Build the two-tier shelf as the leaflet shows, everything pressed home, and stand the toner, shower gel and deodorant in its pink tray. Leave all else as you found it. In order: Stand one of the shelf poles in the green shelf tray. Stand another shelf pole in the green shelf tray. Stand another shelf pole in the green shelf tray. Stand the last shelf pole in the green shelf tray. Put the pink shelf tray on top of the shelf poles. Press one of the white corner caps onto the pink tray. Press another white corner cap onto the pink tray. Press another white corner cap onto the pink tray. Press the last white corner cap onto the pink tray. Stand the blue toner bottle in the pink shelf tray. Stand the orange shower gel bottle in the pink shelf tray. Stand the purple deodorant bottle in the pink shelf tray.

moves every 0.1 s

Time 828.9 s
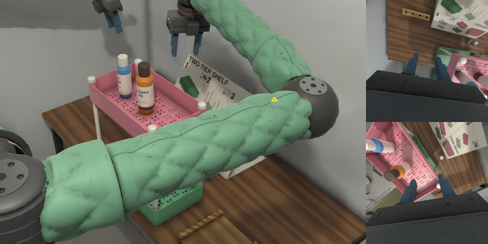C537 R505662557490599511595507529053e557625435 L444677628518598513559500419041e310636595

R554504502507482503500
R550509501507482503500
R546518501506481504500e503522491
R542526500506481504500
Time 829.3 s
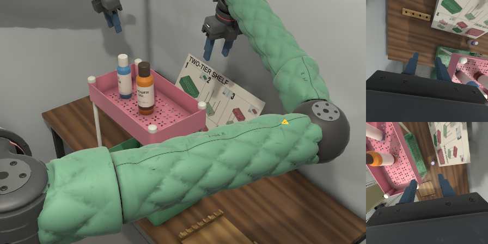C537 R526667559481597515584508554053e561633426 L444677628518598513559500419041e310636594

R532535500507482504500
R524545499507483504500
R514553498506484504500e495539501
R505554498506485503500e494534502
